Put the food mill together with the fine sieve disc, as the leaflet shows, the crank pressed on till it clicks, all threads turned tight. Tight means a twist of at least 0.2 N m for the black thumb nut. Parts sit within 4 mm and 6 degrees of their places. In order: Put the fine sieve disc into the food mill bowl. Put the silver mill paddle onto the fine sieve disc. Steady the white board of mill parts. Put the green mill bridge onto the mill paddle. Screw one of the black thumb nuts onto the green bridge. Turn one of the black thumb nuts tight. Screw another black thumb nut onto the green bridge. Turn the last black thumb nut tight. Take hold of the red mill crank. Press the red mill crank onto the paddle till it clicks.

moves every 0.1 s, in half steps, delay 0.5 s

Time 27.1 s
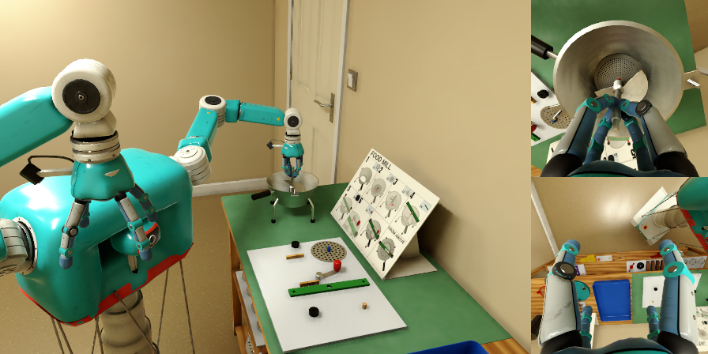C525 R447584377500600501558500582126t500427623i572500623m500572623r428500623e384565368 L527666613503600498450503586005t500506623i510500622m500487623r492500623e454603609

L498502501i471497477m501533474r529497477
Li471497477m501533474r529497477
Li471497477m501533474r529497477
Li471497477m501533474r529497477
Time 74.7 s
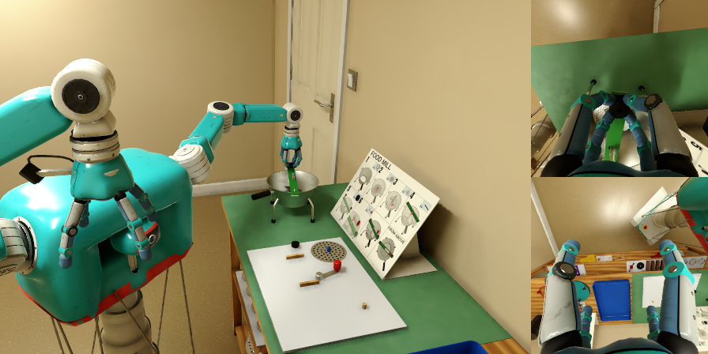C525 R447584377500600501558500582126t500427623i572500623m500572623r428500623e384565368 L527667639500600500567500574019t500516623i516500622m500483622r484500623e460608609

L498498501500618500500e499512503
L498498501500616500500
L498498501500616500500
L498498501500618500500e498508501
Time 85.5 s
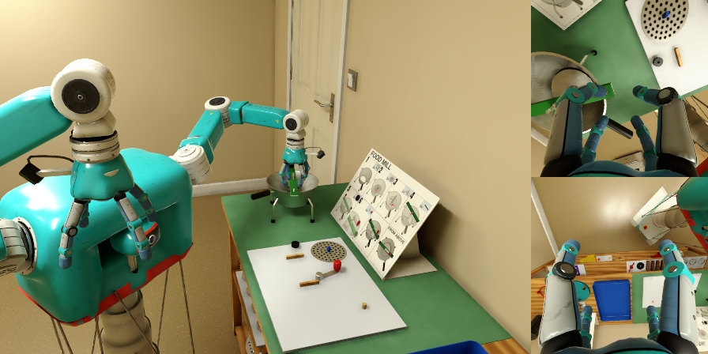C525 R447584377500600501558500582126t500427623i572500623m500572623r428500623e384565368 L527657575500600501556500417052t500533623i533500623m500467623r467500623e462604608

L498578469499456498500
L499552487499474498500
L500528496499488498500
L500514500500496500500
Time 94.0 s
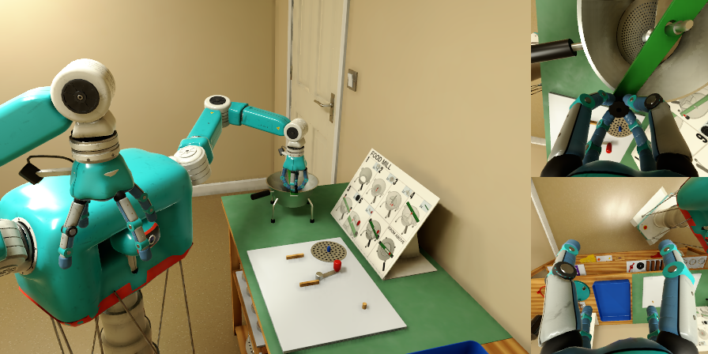C525 R447584377500600501557500582126t500427623i572500623m500572623r428500623e384565368 L527666585500600500534500594019t500516622i517500622m500483622r484500623e459603608

L500500500500614500500t501484491i480499489m504523486r525499484
L500500500498614501500t501484491i480499489m504523486r525499484e499510503
L500500500498614501500t501484491i480499489m504523486r525499484
L500500500500614500500t501484491i480499489m504523486r525499484e497508502
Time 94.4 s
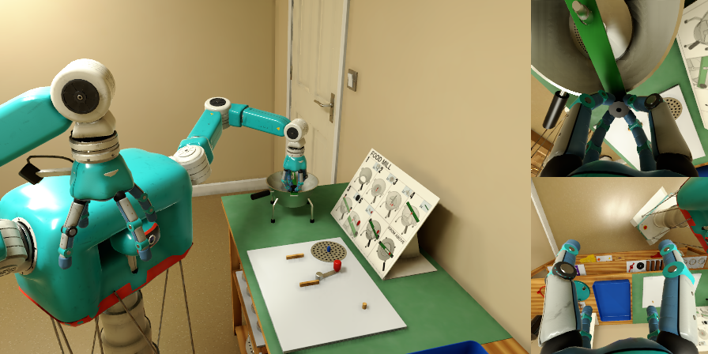C525 R447584377500600501558500582126t500427623i572500623m500572623r428500623e384565368 L527666585500600501593500536019t500516622i517500622m500483622r484500622e459605609

L500500500499614498500t501484491i480499489m504523486r525499484
L500500500498612501500t501484491i480499489m504523486r525499484e497506502
L500500500498612501500t501484491i480499489m504523486r525499484
L500500500500614500500t501484491i480499489m504523486r525499484e501510502
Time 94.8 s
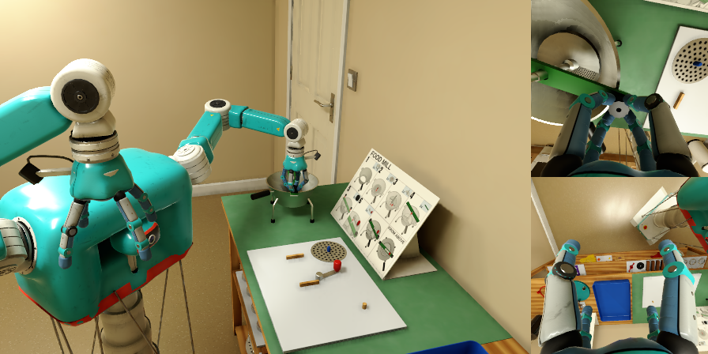C525 R447584377500600501558500582126t500427623i572500623m500572623r428500623e384565368 L527666585499600501588501453019t500516622i517500622m500483622r484500622e459607609

L500500500500614500500t501484491i480499489m504523486r525499484
L500500500500614500500t501484491i480499489m504523486r525499484e497508502
L500500500500614500500t501484491i480499489m504523486r525499484
L500500500498612501500t501484491i480499489m504523486r525499484e501512502
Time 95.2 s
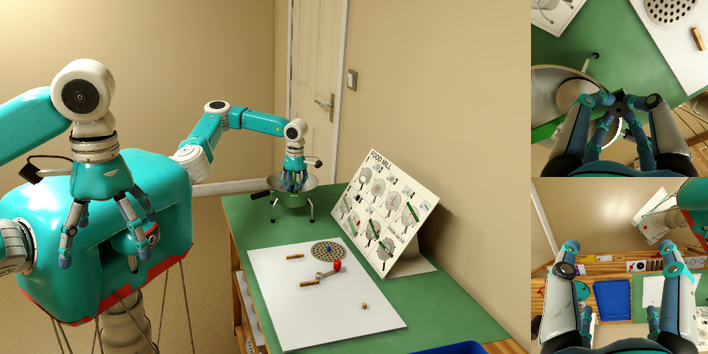C525 R447584377500600501558500582126t500427623i572500623m500572623r428500623e384565368 L527666585500600501522501402019t500516622i517500622m500483622r484500622e459608610

L500500500498612501500t501484491i480499489m504523486r524499484
L500500500500614500500t501484491i480499489m504523486r525499484
L500500500500606500500t501484491i480499489m505523486r524499484e498504501
L500500500500566500500t501484491i480499489m505523486r524499484
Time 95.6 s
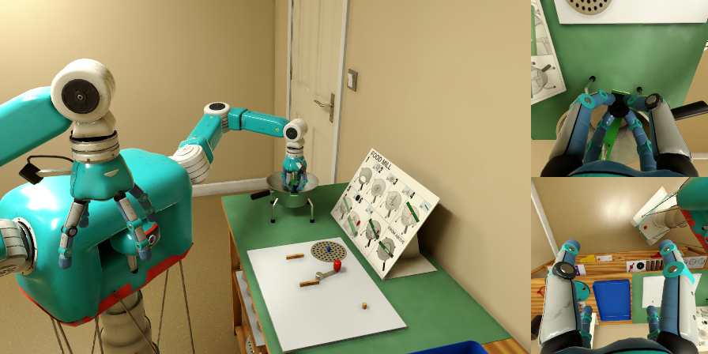C525 R447584377500600501558500582126t500427623i572500623m500572623r428500623e384565368 L527666585500600501440501420019t500516622i517500622m500483622r484500622e459609610

L499500498500524500500t501484491i480499489m505523486r524499484
Lt501484491i480499489m505523486r524499484
Lt501484491i480499489m505523486r524499484
Lt501488494i485499493m502518491r519499490
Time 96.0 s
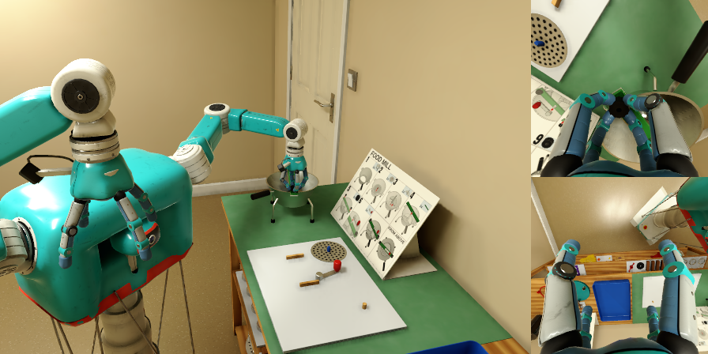C525 R447584377500600501558500582126t500427623i572500623m500572623r428500623e384565368 L527666585500600501400500492019t500516622i517500622m500483622r484500622e459610610

Lt500496498i495500498m501506497r507500497
L500500500500494500500t500501500i501500500m500499500r499500500
L500500500500476500500t500502500i502500500m500498500r498500500
L500498500500454500500t500503500i503500500m500497500r497500500e498500501
L500498500500426500500t500504500i504500500m500496500r497500500
L500498500500402500500t500506500i506500500m500495500r494500500e500498500
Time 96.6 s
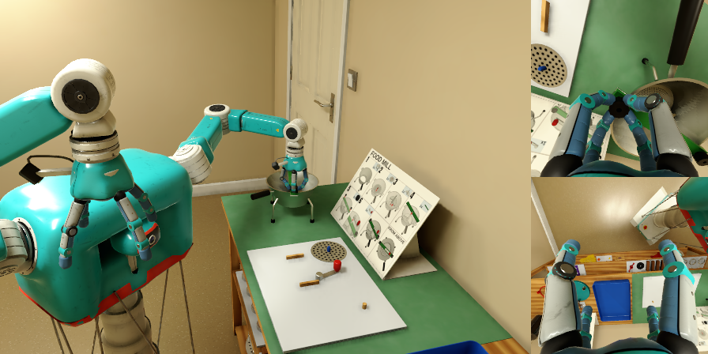C525 R447584377500600501558500582126t500427623i572500623m500572623r428500623e384565368 L527666585500600501401500512019t500516622i517500622m500483622r484500622e459611610

L500498500500392500500i504500500
L500498500500392500500e500496500
L498498501500392500500
L498498501501390497500e497496499
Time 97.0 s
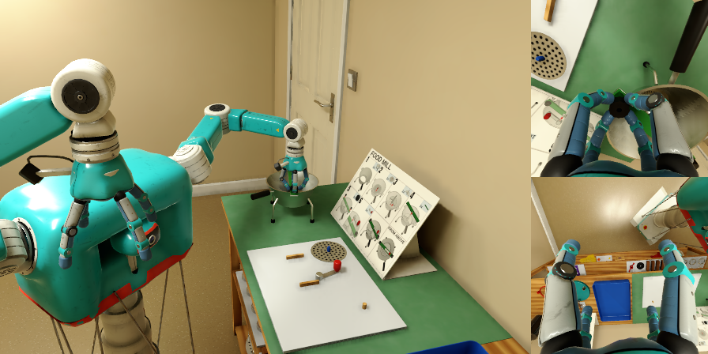C525 R447584377500600501557500582126t500427623i572500623m500572623r428500623e384565368 L527666585500600501400500494025t500519623i519500622m500481623r481500623e459611610

L500498500502390499500
L500496500500392500500e502496499
L498496501500392500500
L498498501500392500500e496494500
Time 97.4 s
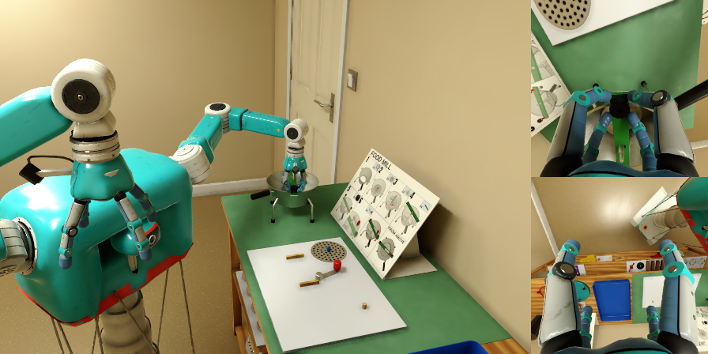C525 R447584377500600501558500582126t500427623i572500623m500572623r428500623e384565368 L527666585499600501433500425035t500525623i524500622m500476623r476500623e459610610

L500498500500392500500
L500498500500390500500e502498499
L498498501502390499500
L498498501502392499500e497494499
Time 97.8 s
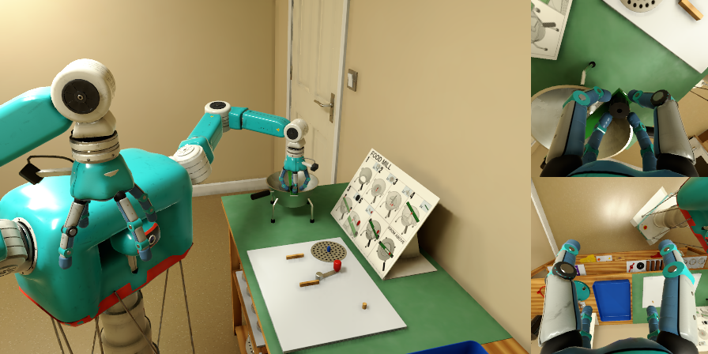C525 R447584377500600501558500582126t500427623i572500623m500572623r428500623e384565368 L527666585500600501510501401036t500525623i524500622m500476623r475500623e459608610

L500498500500392500500
L500498500500392500500e502496499
L498498501500392500500
L498498501499392498500e499494498
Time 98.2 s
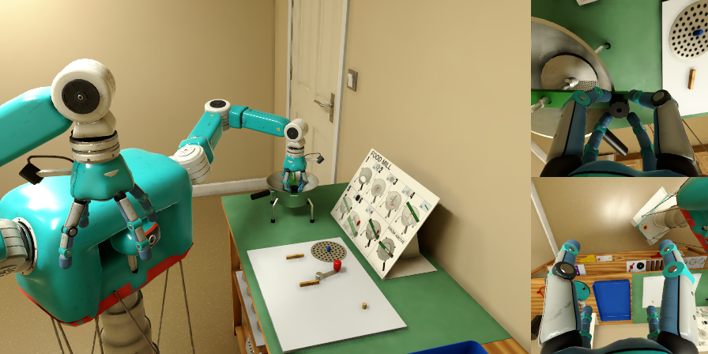C525 R447584377500600501558500582126t500427623i572500623m500572623r428500623e384565368 L527666585499600500580501440036t500525623i524500622m500476623r475500623e459607609

L500498500500390500500
L500496500500390500500e503496498
L500496500500390500500
L498498501500392500500
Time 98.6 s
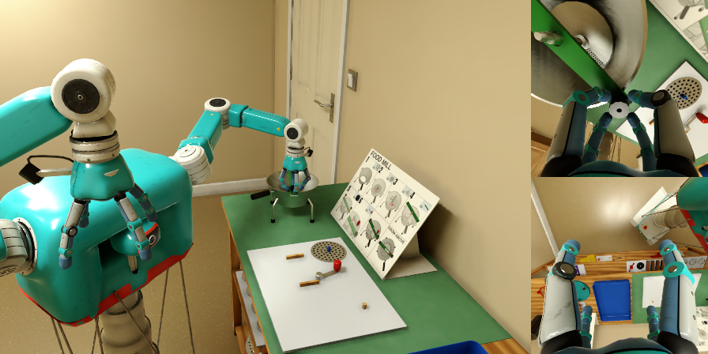C525 R447584377500600501557500582126t500427623i572500623m500572623r428500623e384565368 L527666585499600501598500519036t500525623i524500622m500476623r475500623e459605609

L498498501500392500500e499492498
L500498500500394500500
L500498500500408500500e502496499
L498498501500430500500
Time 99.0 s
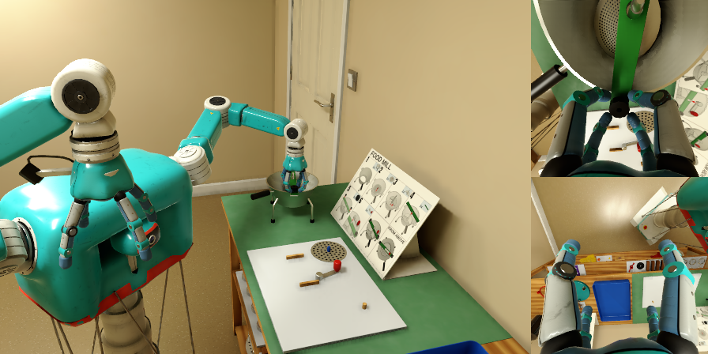C525 R447584377500600501558500582126t500427623i572500623m500572623r428500623e384565368 L527666585500600500552500585036t500525623i524500622m500476623r475500623e459604609

L498498501500462500500
L498498501500488500500
L500498500
hold
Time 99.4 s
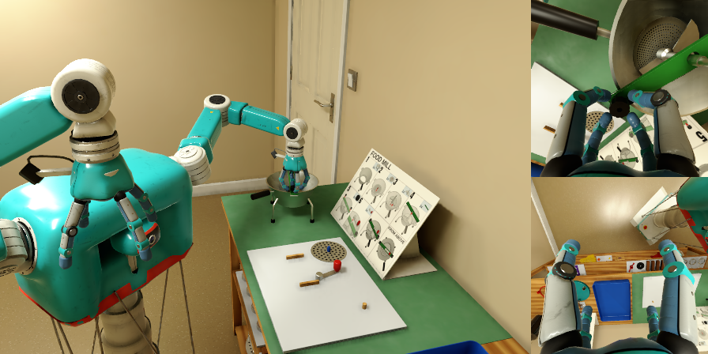C525 R447584377500600501558500582126t500427623i572500623m500572623r428500623e384565368 L527666585500600500473500596036t500525623i524500622m500476623r475500623e459602608

L500498500500498500500t500497500i497500500m500503500r504500500
L500498500500484500500t500496500m500504500r505500500
L498498501500472500500t500496500i497500500
L498498501500478500500t500496500i496500500m500504500r505500500
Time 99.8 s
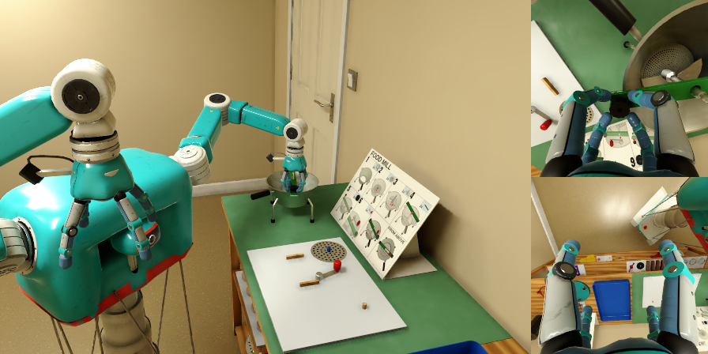C525 R447584377500600501558500582126t500427623i572500623m500572623r428500623e384565368 L527666585500600500443500582036t500525623i524500622m500476623r475500623e459601608

Lt500496500m500504500r505500500
L500498500500500500500t500496500i496500500m500504500r505500500
L500498500500502500500t500496501i496500501m500504501r501500500
Lt500501500m500504500
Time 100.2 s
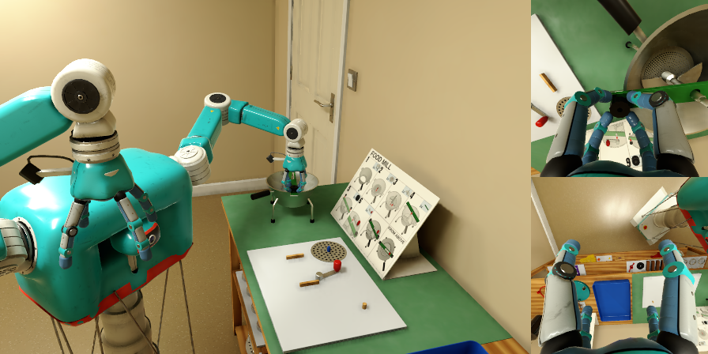C525 R447584377500600501558500582126t500427623i572500623m500572623r428500623e384565368 L527666585500600500436500577030t500522623i522500623m500478623r478500623e459601608

L500498500500510500500t500496498i496500498m500505498r506500497e499508503
L500500500500550500500t500489494i487500493m500513492r517500492e499512503
L499500503500590500500t500486493i484500491m500516491r520500490
L498498501500608500500r518500491e499508503
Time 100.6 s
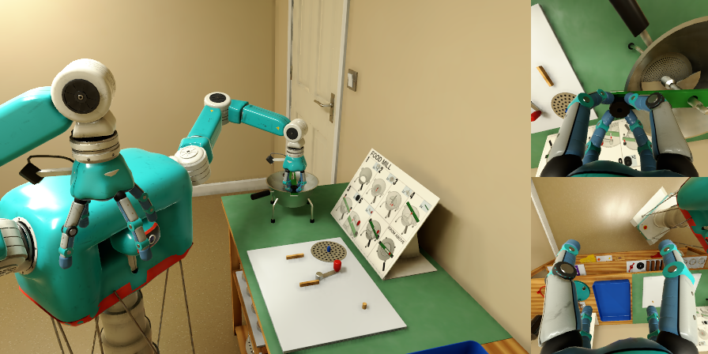C525 R447584377500600501558500582126t500427623i572500623m500572623r428500623e384565368 L527666585500600500432500573023t500518623i519500623m500482623r482500624e459600608

L498498501500612500500t500488494
L498498501500612500500e499510503
L500498500500614500500r517500492
L500498500500614500500e501510502
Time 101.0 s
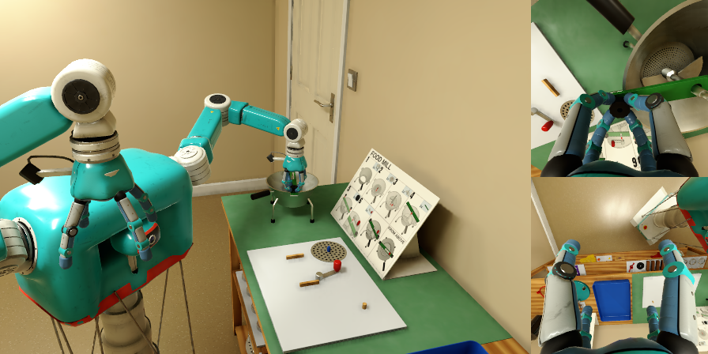C525 R447584377500600501558500582126t500427623i572500623m500572623r428500623e384565368 L527666585500600500453500588020t500517623i517500623m500484622r483500623e459602608

L500498500500612500500
L501498502500614500500e501508502
L501498502500614500500
L500498500500612500500i484500491m500517491r518500491e499510503
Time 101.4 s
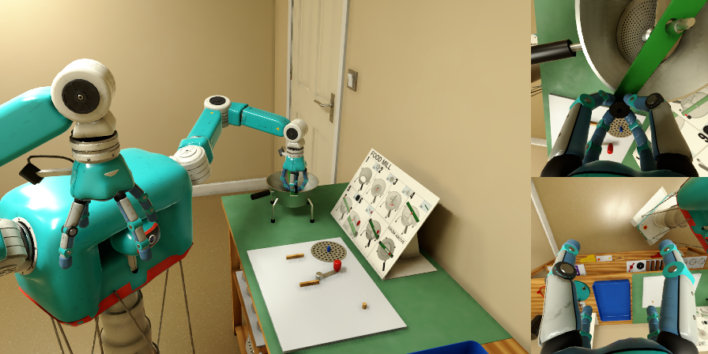C525 R447584377500600501558500582126t500427623i572500623m500572623r428500623e384565368 L527667585500600500536500593020t500517623i517500622m500484622r484500623e459603609

L500498500500612500500t500486493i481500490m500519490r520500489
L501498502500614500500t500488494i484500491m500517491r518500490e501508502
L500498500500614500500t500486493i482500490m500519490r520500489
L500498500500612500500t500489495i485500492m500515492r517500492e503510501
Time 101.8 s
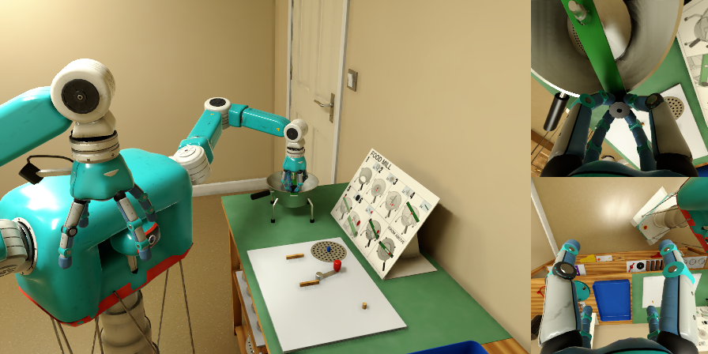C525 R447584377500600501558500582126t500427623i572500623m500572623r428500623e384565368 L527667585500600500594500534020t500517623i517500622m500484622r484500623e459605609

L500498500498612501500t500487494i483500491m500518491r519500490
L500498500498614501500t500486493i480500489m500520489r521500488e501510502
L500498500500614500500t500484491i478500487m500522487r523500486
L500498500500612500500t500486492i481500489m500520489r521500488
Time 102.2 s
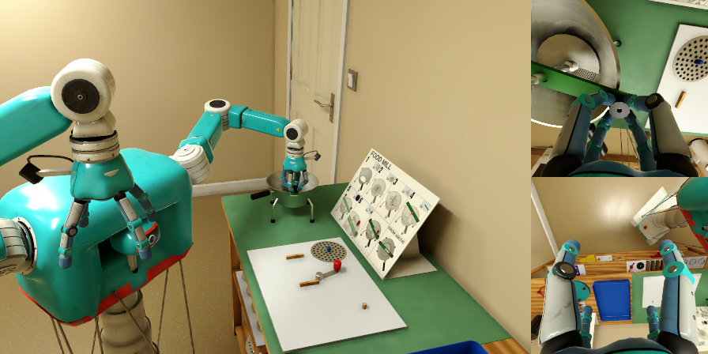C525 R447584377500600501558500582126t500427623i572500623m500572623r428500623e384565368 L527667585500600501587501450020t500517623i517500622m500484622r484500623e459607609

L500498500500614500500t500484491i479500487m500522487r523500486e498506501
L500498500500614500500t500489495i485501492m500515492r516501492
L500498500500614500500t500488494i484501491m500516491r518501491e501512502
L500498500500612500500t500489494i485501492m500515492r517501491
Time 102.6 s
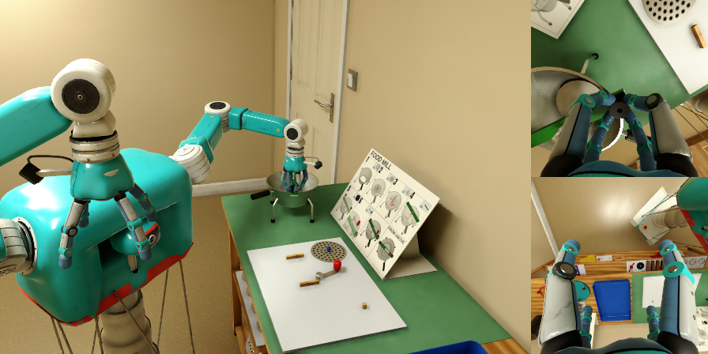C525 R447584377500600501558500582126t500427623i572500623m500572623r428500623e384565368 L527667585500600501519501402019t500517623i517500622m500484622r484500623e459608610

L500498500498612501500i485501492e497506502
L500498500498614501500i485501492r517501491
L500498500500606500500i485501492e498506501
L500498500500566500500i485501492
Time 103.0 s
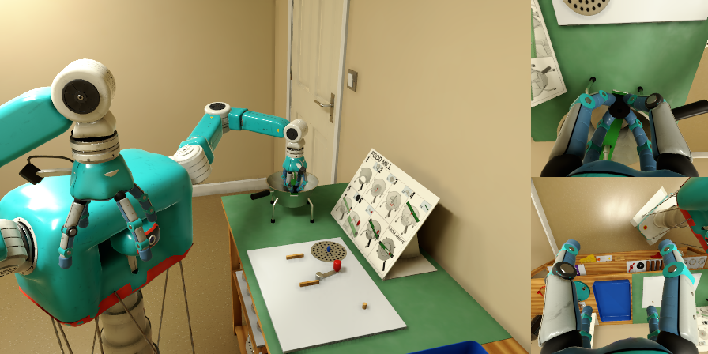C525 R447584377500600501558500582126t500427623i572500623m500572623r428500623e384565368 L527667585500600501438501422020t500517623i517500622m500484622r484500623e459609610

Li485501492
hold
hold
Lt500494497i492500496m500508496r509500496
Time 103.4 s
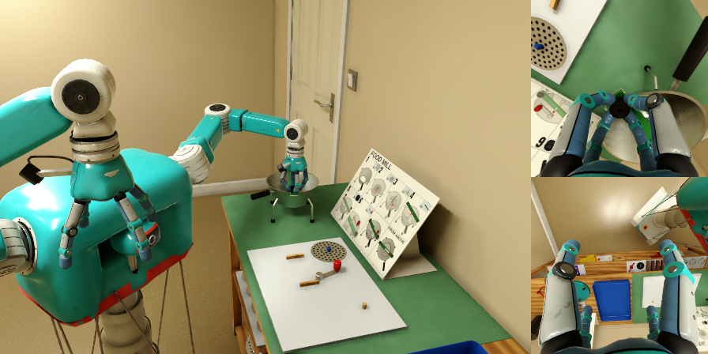C525 R447584377500600501558500582126t500427623i572500623m500572623r428500623e384565368 L527667585500600501400500495020t500517623i517500622m500484622r484500623e459611610

L498498501500496500500t500501500i499500500m500501500r501500500
L498498501500478500500t500501500i501500500m500499500r499500500
L500496500500454500500t500503500i502500500m500497500r497500500
L500496500500426500500t500503500i503500500m500496500r496500500e498498501
L498498501500402500500t500505500i505500500m500494500r494500500
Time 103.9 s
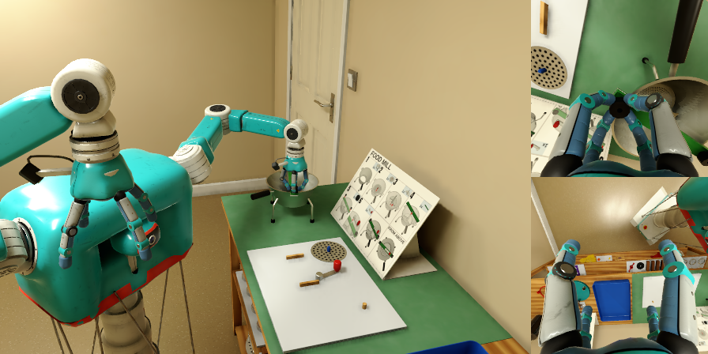C525 R447584377500600501558500582126t500427623i572500623m500572623r428500623e384565368 L527667585500600501401500514020t500517623i517500622m500484622r484500623e459611610

L498498501500392500500t500505500i505500500r494500499e500500500
L500498500502392499500t500503500r496500500
L500498500502390499500r498500500e502496499
L498498501500390500500m500499500
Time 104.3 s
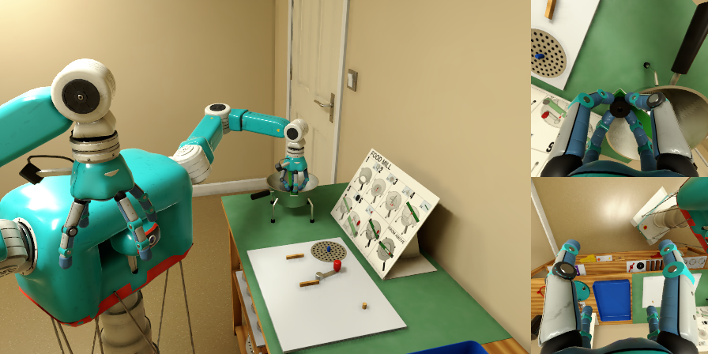C525 R447584377500600501557500582126t500427623i572500623m500572623r428500623e384565368 L527666585500600501401500489025t500520623i519500623m500481623r481500623e459610610

L498498501499392498500e497496499
L498498501500390500500
L500496500500390500500e500496500
L500496500500390500500
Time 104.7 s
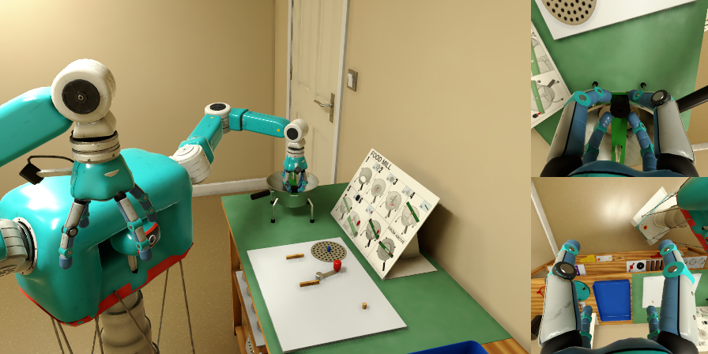C525 R447584377500600501558500582126t500427623i572500623m500572623r428500623e384565368 L527666585500600501439501421035t500525623i524500623m500476623r475500623e459610610

L498498501500392500500e497492499
L498498501502392499500e497496499
L500498500502392499500
L500498500500390500500e502496499
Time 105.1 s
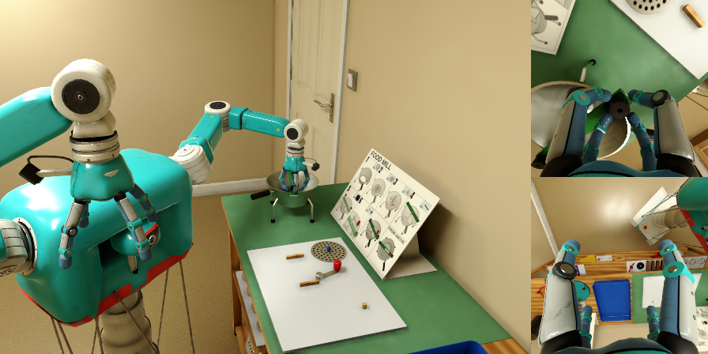C525 R447584377500600501558500582126t500427623i572500623m500572623r428500623e384565368 L527666585499600501518501402036t500525623i525500623m500476623r475500623e459608610

L498498501500390500500
L498498501500390500500e497492499
L499498498500390500500
L500498500500390500500e503496498
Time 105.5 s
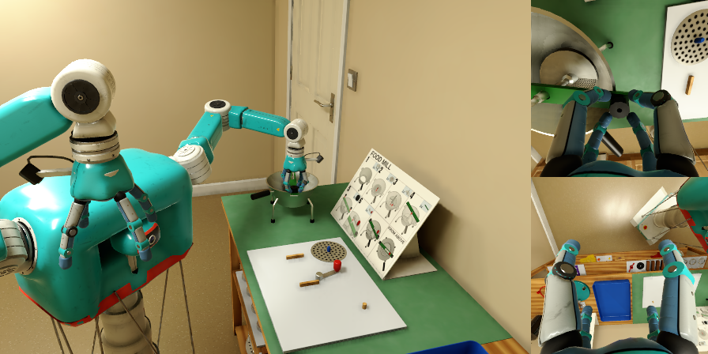C525 R447584377500600501558500582126t500427623i572500623m500572623r428500623e384565368 L527666585500600501585500447036t500525623i525500623m500476623r475500623e459607609

L500498500500392500500
L498496501500392500500e499494498
L498496501500390500500
L500498500502390499500e497492499
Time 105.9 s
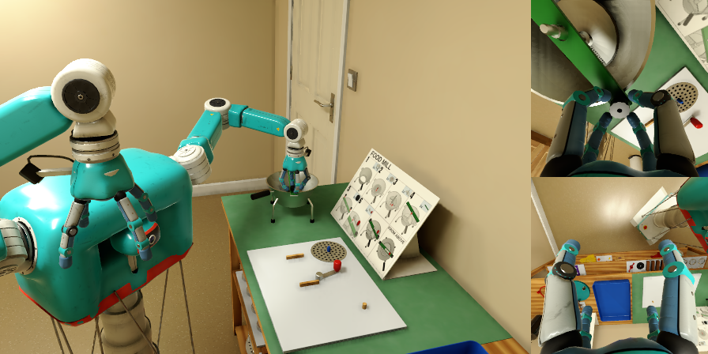C525 R447584377500600501558500582126t500427623i572500623m500572623r428500623e384565368 L527666585500600500596500528036t500525623i525500623m500476623r475500623e459605609

L500498500500390500500
L500498500500394500500e502494499
L498498501500410500500
L498498501500430500500
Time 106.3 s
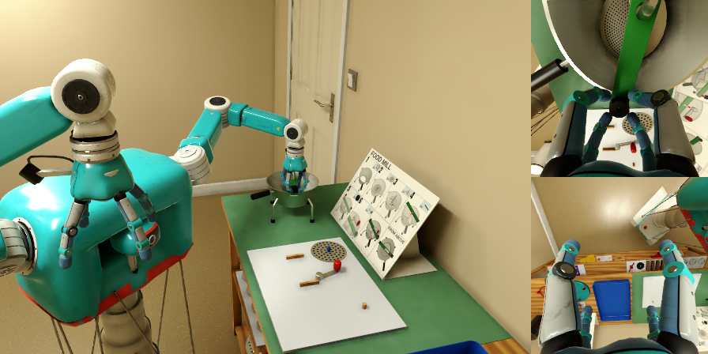C525 R447584377500600501558500582126t500427623i572500623m500572623r428500623e384565368 L527666585500600500545500590036t500525623i525500623m500476623r475500623e459604609

L498498501500462500500
L500498500500488500500
hold
hold
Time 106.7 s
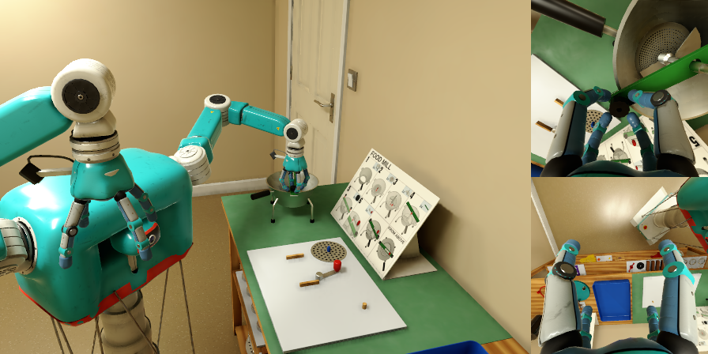C525 R447584377500600501558500582126t500427623i572500623m500572623r428500623e384565368 L527666585500600501466500594036t500525623i525500623m500476623r475500623e459602608

L498498501500484500500t500496500i497500500m500504500r504500500e498506501
L498498501500470500500t500495500i496500500r505500500
L500498500500478500500m500504500r505500500
Lt500495500i496500500m500505500r505500500
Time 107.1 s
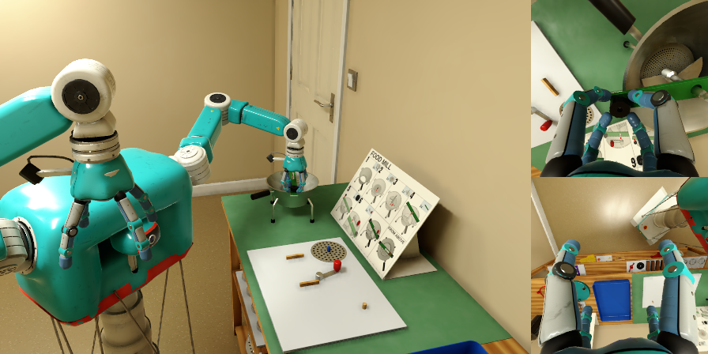C525 R447584377500600501558500582126t500427623i572500623m500572623r428500623e384565368 L527666585500600500444500583036t500525623i525500623m500476623r475500623e459601608

Lt500495500i496500500r505500500
L498498501500502500500t500495500i496500500m500505500r505500500
Lt500501500i496500500m500505500r505500500
L500500500500510500500t500499499i499500500m500501500r502500499
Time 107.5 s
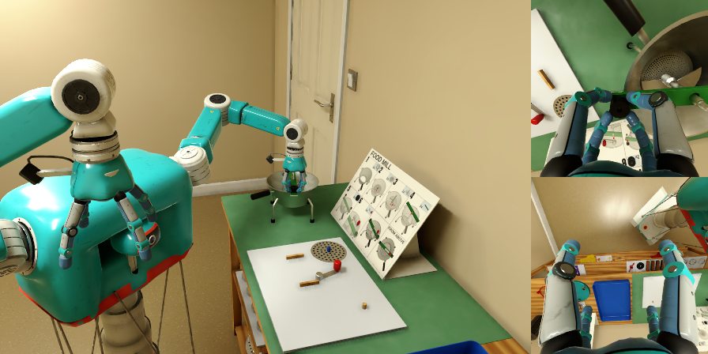C525 R447584377500600501558500582126t500427623i572500623m500572623r428500623e384565368 L527667585500600501433500575029t500521623i522500623m500479623r478500623e459601608

L500500500500548500500t500492496i491500496m500509495r511500495
L498500501500590500500t500484493i483500491m500517490r519500489e499508503
L498498501500608500500t500481490i477500486m500523486r525500485
L498498501500610500500t500487494i484500492m500516492r517500491e499510503
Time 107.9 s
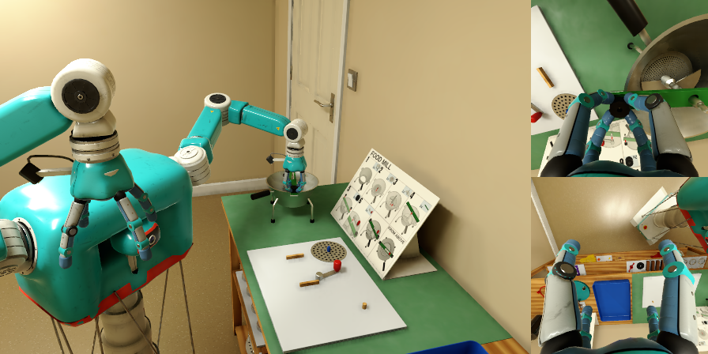C525 R447584377500600501558500582126t500427623i572500623m500572623r428500623e384565368 L527666585500600501433500574022t500518624i519500623m500482623r482500624e459601608

L500498500500612500500t500488494
L498498501500612500500e499510503
L500498500500612500500
L500498500500612500500e501510502
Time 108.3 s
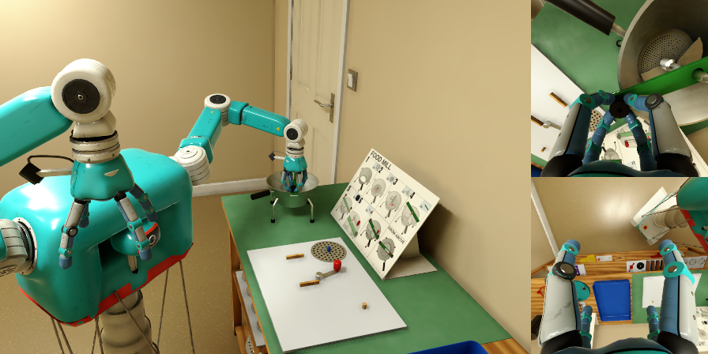C525 R447584377500600501558500582126t500427623i572500623m500572623r428500623e384565368 L527667585500600501473499596020t500517623i517500622m500484623r484500623e459602608

L500498500500614500500
L500498500500612500500e501510502
L501498502500612500500
L501498502498612501500i483500491m500518490r518500490e501508502
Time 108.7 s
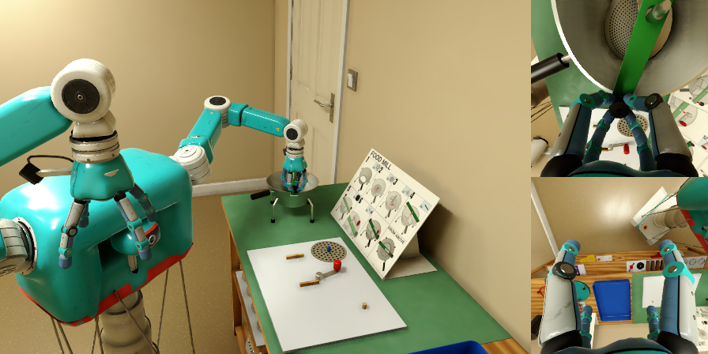C525 R447584377500600501558500582126t500427623i572500623m500572623r428500623e384565368 L527667585500600500554499584019t500517623i517500622m500484623r484500623e459604609

L500498500500612500500t500486493i481500490m500520489r520500489
L501498502500612500500t500484492i479500488m500522487r522500487e501508502
L501498502500612500500t500483491i478500487m500523486r523500486
L500498500500612500500e501508502
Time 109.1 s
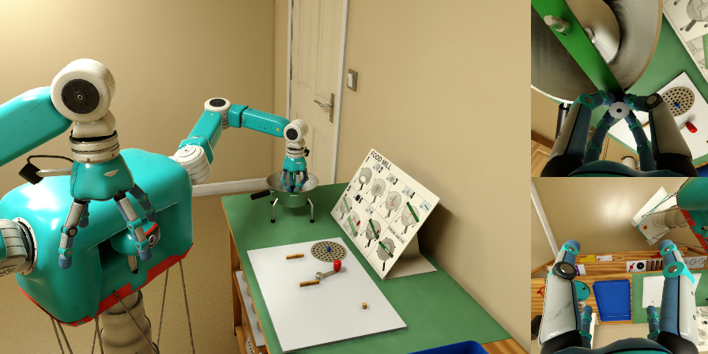C525 R447584377500600501558500582126t500427623i572500623m500572623r428500623e384565368 L527667585500600501599500514019t500517623i517500622m500484623r484500623e459605609

L500498500500612500500
L500498500500612500500t500486493i482500490m500520489r520500489e498506501
L500498500500612500500t500484491i480500488m500522487r522500486
L500498500498612501500t500486493i482500490m500520489r520500489e501510502
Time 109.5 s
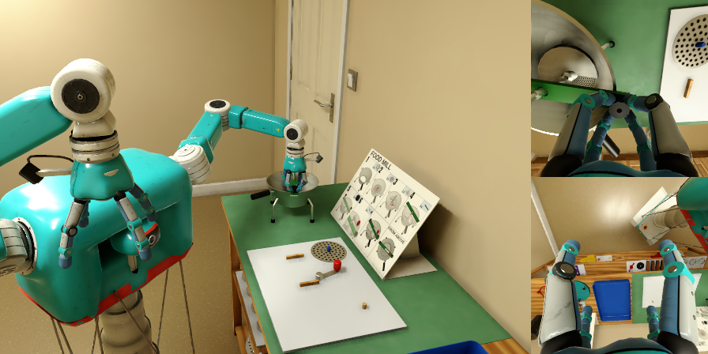C525 R447584377500600501557500582126t500427623i572500623m500572623r428500623e384565368 L527667585500600500575501434019t500516623i517500622m500484623r484500623e459607609

L500498500498612501500t500488494i484500492m500517491r518500491
L500498500500614500500t500486493i482500490m500520489r520500489e503510501
L500498500500614500500t500487494i484500492m500517491r518500491
L500498500500612500500t500488494i485500492m500516491r517500491
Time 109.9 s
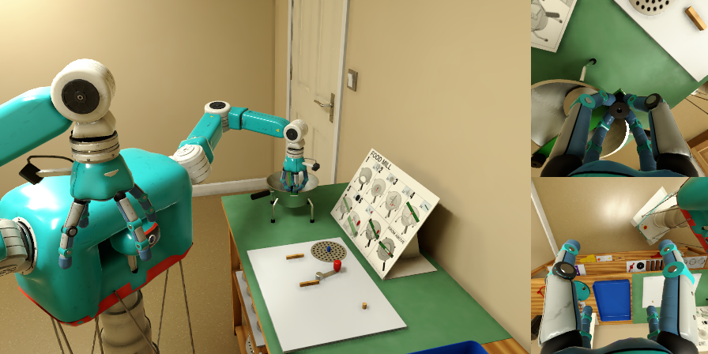C525 R447584377500600501558500582126t500427623i572500623m500572623r428500623e384565368 L527667585500600501500501400019t500516623i517500622m500484623r484500623e459608610

L500498500500612500500t500486493i483500491m500518490r519500489e498504501
L500498500500604500500t500488494i485500492m500516491r517500491
L500498500500564500500
L500498500500522500500
